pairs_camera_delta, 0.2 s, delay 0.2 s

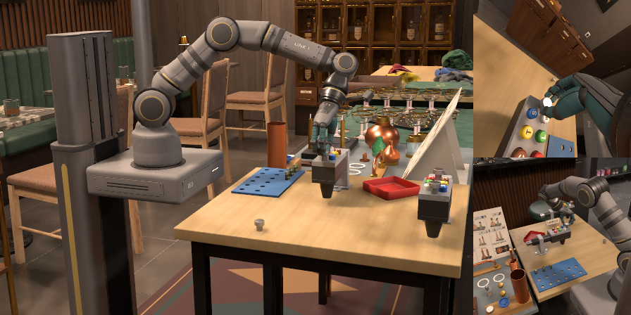R 213 -19 1426, 2 97 26, -63 21 -75, 18, tips 13 24 105, 21 54 106, 5 54 105. Base. Camera 488, -3 -97 -25

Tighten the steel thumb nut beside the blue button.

position x=+0 y=+0 z=-1 rotation rx=+0.0 ry=+1.2 rz=+0.0 grip=+11 thumb thumb_x=+0 thumb_y=-5 thumb_z=+0 index index_x=+0 index_y=+5 index_z=+0 middle middle_x=+0 middle_y=+5 middle_z=+0 | base forward=+0 left=+0 turn_left=+0.0
